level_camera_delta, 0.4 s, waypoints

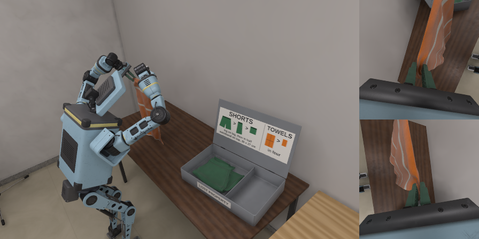R -245 689 1534, 16 81 56, 63 -53 57, 7. L -406 690 1716, 57 81 12, -62 53 -58, 15. Base. Camera 1267, -5 53 85, 100 9 0

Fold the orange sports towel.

R489515490502499502501 L489515491498502498493 B500500500
